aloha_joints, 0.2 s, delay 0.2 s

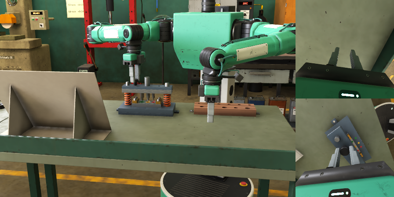R joints 90 38 -86 109 -89 94 162, 541 -139 153, 0 1 -100, -100 1 0, 26. L joints 92 40 -99 76 93 -83 -32, 707 302 95, 0 0 -100, 92 39 0, 32. Torso joints 638. Base. Camera 1749 728 474, -80 -53 -27, -55 84 -2
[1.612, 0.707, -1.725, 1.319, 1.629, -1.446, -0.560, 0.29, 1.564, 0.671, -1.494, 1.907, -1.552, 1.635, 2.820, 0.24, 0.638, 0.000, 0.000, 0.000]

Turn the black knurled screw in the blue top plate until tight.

[1.612, 0.707, -1.725, 1.319, 1.629, -1.446, -0.560, 0.29, 1.565, 0.668, -1.492, 1.905, -1.551, 1.638, 2.916, 0.38, 0.638, 0.000, 0.000, 0.000]
